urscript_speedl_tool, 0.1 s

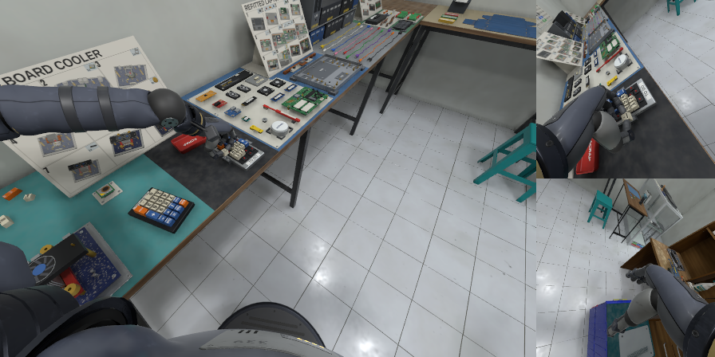R 701 329 -127, 0 100 0, 92 0 39, 96, tips 15 -12 123, 21 106 124, 4 106 125, -13 107 122, -28 104 102. L -129 428 435, -1 100 -1, -59 -1 -81, 5, tips 18 -32 106, 18 -60 108, 7 -44 64, -10 -42 57, -22 -41 52. Base. Camera 1336, 0 78 62, 100 0 0

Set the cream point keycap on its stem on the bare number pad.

speedl(in_tool([0.000, 0.000, 0.000, 0.00, 0.00, 0.00]), a=5) # right
rq_move(0) # right
set_thumb([0.000, 0.000, 0.000]) # right
set_index([0.000, 0.000, 0.000]) # right
set_middle([0.000, 0.000, 0.000]) # right
set_ring([0.000, 0.000, 0.000]) # right
set_little([0.000, 0.000, 0.000]) # right
speedl(in_tool([0.076, -0.168, 0.050, -0.07, 0.03, 0.04]), a=5) # left
rq_move(255) # left
set_thumb([0.000, 0.000, 0.000]) # left
set_index([0.000, 0.000, 0.000]) # left
set_middle([0.000, 0.000, 0.000]) # left
set_ring([0.000, 0.000, 0.000]) # left
set_little([0.000, 0.000, 0.000]) # left
set_base([0.000, 0.000, 0.00])
